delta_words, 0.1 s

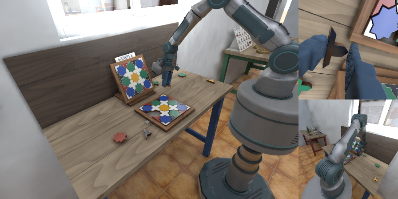R 84 532 989, -16 97 -19, -64 -25 -72, 33. Base. Camera 611, -2 55 83, 100 4 0

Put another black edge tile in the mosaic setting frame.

R left 10 near 26 ccw 19 close 10 B500500500
